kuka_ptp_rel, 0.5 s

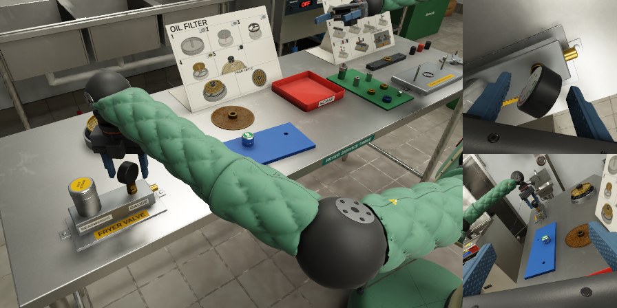R joints -30 122 41 124 39 24 -88, 656 -127 280, 27 96 -7, 91 -28 -31, 110. L joints -44 115 47 79 -72 93 -47, 771 687 112, 0 -1 -100, -82 -58 1, 67. Torso joints 469. Base. Camera 221 1031 657, 46 -63 -63, -80 -59 1

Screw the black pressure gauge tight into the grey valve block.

L: PTP_REL {A1 2.68, A2 1.30, A3 -4.62, A4 0.01, A5 1.83, A6 -1.71, A7 55.44}
